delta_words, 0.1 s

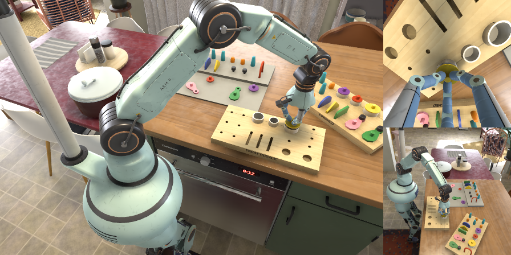R 331 692 667, 1 100 0, 9 0 100, 10, tips 0 -12 146, 12 7 146, -11 7 146. Base. Camera 1690, -4 73 68, 100 6 0

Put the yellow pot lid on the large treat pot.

R down 5 close 10t500504498i494497497m506497497 B500500500
